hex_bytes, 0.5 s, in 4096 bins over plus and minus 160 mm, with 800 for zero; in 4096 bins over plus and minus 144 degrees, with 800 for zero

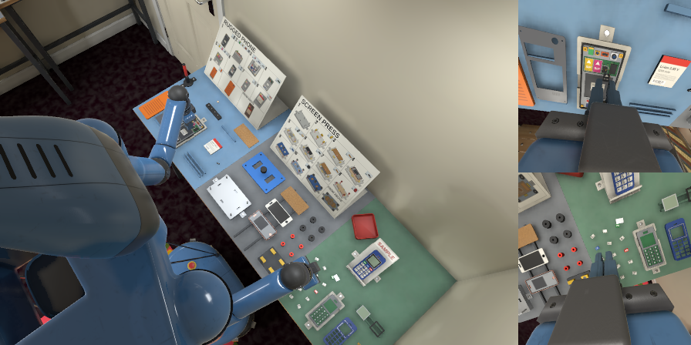R 186 1256 178, 38 91 19, 45 0 -89, 6. L -310 1355 820, 0 100 0, 62 0 -79, 11. Base. Camera 1407, 0 92 40, 100 0 0

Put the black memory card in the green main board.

7FD803806800800800EA27FB7FF88D800800800E63800800800
